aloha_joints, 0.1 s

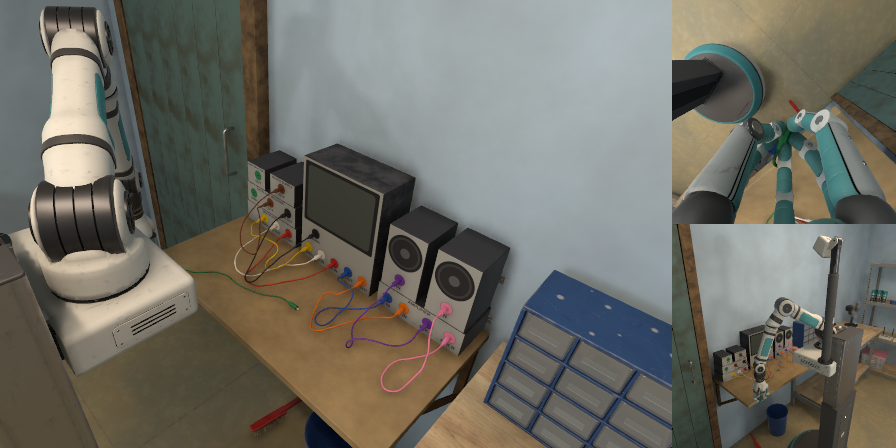R joints -63 51 110 1 19 75, 272 414 49, -1 -1 -100, 97 -23 -1, 10, tips 0 -11 147, 19 -6 145, 7 10 148, -8 12 146, -12 -6 146. Torso joints 894. Base. Camera -96 -623 853, 63 55 -55, 69 -72 7
[-1.095, 0.892, 1.927, 0.013, 0.327, 1.311, 0.06, 0.000, -0.011, 0.147, 0.019, -0.006, 0.145, 0.007, 0.010, 0.148, -0.008, 0.012, 0.146, -0.012, -0.006, 0.146, 0.894, 0.000, 0.000, 0.000]

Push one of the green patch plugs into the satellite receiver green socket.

[-1.131, 0.901, 1.896, 0.019, 0.347, 1.342, 0.00, 0.000, 0.004, 0.137, 0.000, 0.000, 0.134, -0.007, -0.010, 0.132, 0.003, -0.005, 0.133, 0.008, 0.003, 0.132, 0.894, 0.000, 0.000, 0.000]
